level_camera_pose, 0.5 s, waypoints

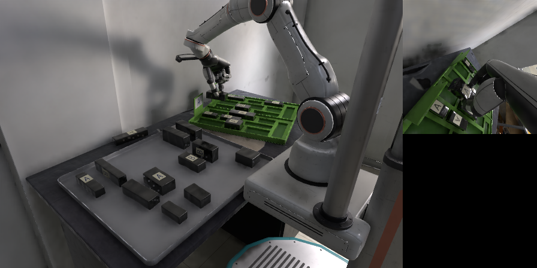R 83 448 1294, 28 95 -14, 42 1 91, 22, tips 21 37 176, 22 96 177, 9 64 89, -14 61 79, -31 59 72. Camera 573, 0 46 89, 100 0 0
R521612573528595486542501591022t500500500i500500500m500500500r500500500l500500500

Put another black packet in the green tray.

R521627574528595487542500591007t503536488i505465488l501500500
